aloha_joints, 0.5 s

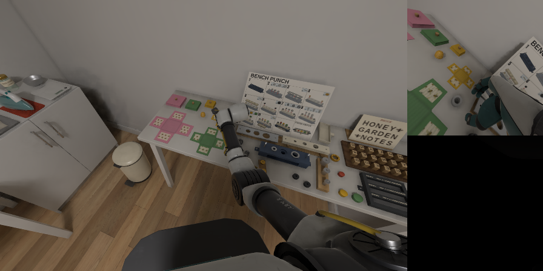R joints 36 0 60 -15 -59 24, 640 -264 877, 2 0 -100, 94 -35 2, 45, tips 15 17 124, 24 77 125, 6 77 125, -10 40 66, -21 39 60. Torso joints 419. Base. Camera 71 -16 1517, 63 -11 -77, -17 -99 0
[0.622, -0.004, 1.043, -0.261, -1.035, 0.423, 0.47, 0.015, 0.017, 0.124, 0.024, 0.077, 0.125, 0.006, 0.077, 0.125, -0.010, 0.040, 0.066, -0.021, 0.039, 0.060, 0.419, 0.000, 0.000, 0.000]

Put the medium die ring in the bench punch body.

[0.690, -0.039, 0.824, -0.328, -0.882, 0.491, 0.47, 0.015, 0.017, 0.124, 0.024, 0.077, 0.125, 0.006, 0.077, 0.125, -0.010, 0.040, 0.066, -0.021, 0.038, 0.059, 0.419, 0.000, 0.000, 0.000]
